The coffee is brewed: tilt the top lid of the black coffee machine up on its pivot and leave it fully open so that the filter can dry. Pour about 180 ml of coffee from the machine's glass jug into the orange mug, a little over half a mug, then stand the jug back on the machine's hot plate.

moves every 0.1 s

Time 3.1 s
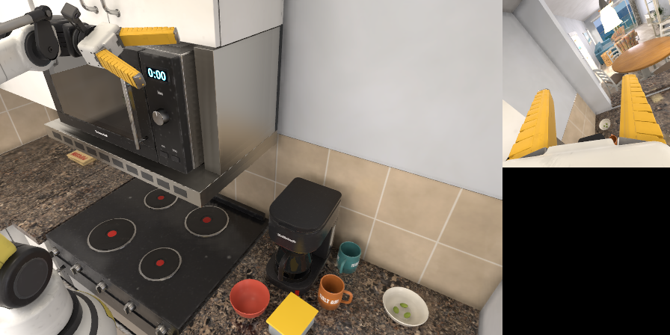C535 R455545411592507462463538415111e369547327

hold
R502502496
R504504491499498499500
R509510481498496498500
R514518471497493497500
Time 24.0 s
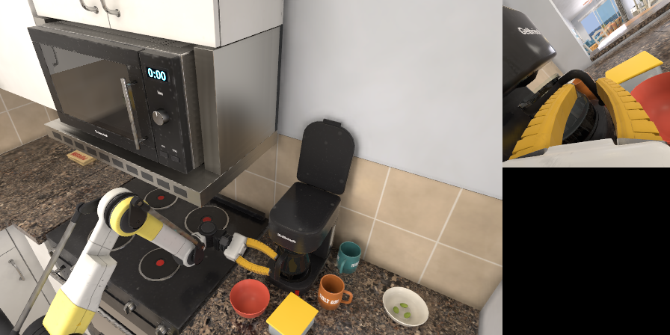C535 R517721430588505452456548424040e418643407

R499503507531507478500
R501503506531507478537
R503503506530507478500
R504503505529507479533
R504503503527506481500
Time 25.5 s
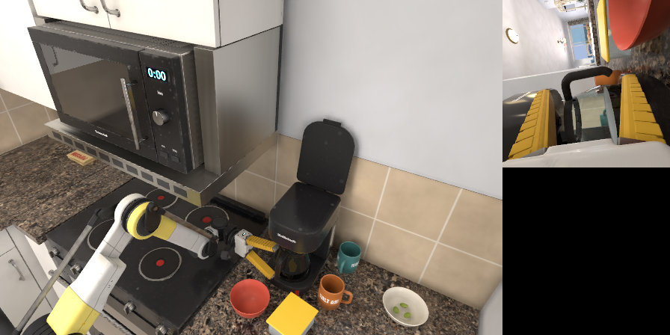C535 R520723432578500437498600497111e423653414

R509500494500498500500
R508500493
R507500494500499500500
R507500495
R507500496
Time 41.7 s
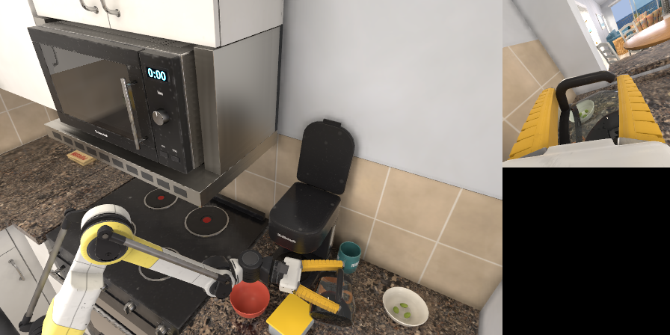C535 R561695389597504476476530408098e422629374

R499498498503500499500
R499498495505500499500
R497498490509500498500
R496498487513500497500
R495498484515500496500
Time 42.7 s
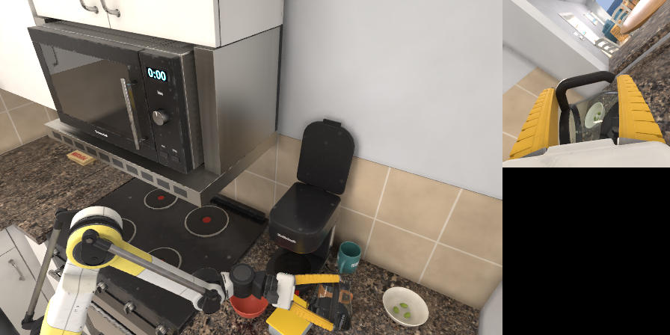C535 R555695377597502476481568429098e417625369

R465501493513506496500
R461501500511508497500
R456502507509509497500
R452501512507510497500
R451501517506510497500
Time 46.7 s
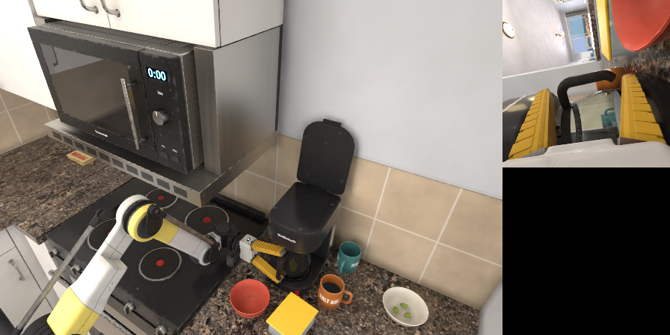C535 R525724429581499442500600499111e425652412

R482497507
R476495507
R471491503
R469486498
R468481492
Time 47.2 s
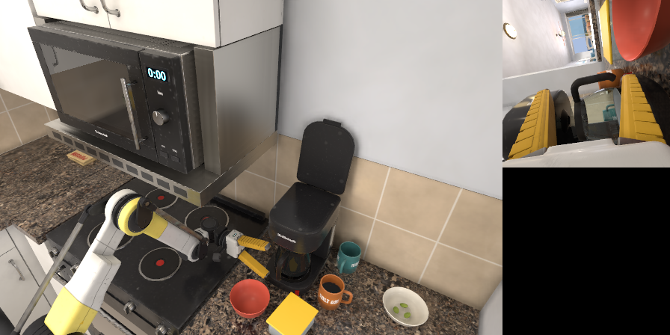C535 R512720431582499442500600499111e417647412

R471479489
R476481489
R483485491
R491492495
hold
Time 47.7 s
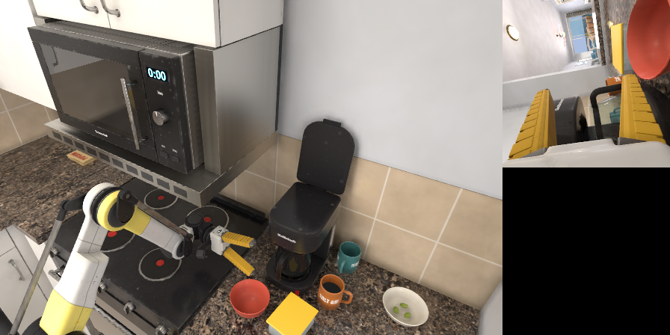C535 R501712427582500442500600499111e410638406

hold
hold
hold
hold
hold
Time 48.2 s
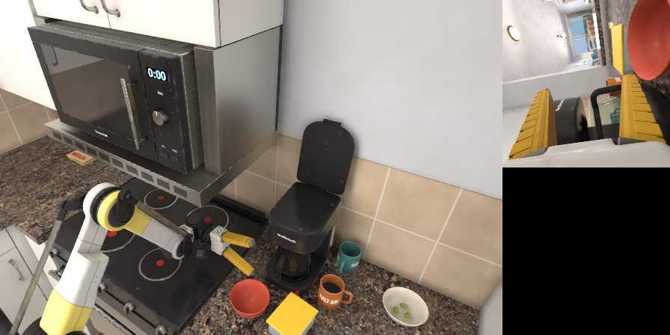C535 R501711427581499442500600499111e410638406

hold
hold
hold
hold
hold
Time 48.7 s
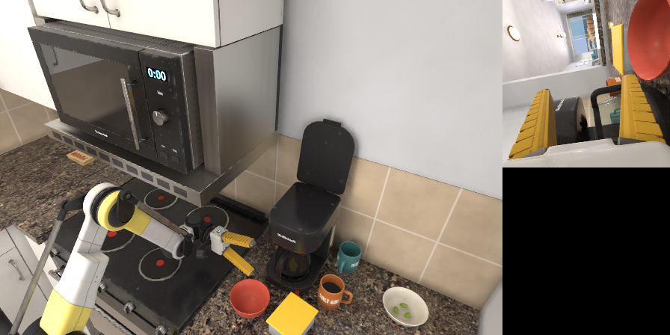C535 R501711427581499442500600499111e410638407

hold
hold
hold
hold
hold
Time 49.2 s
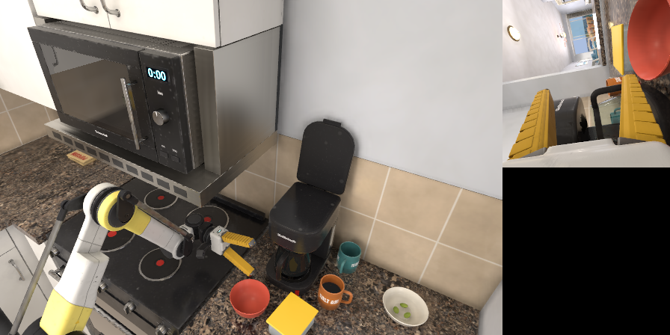C535 R501711427581499442500600499111e410638407

done
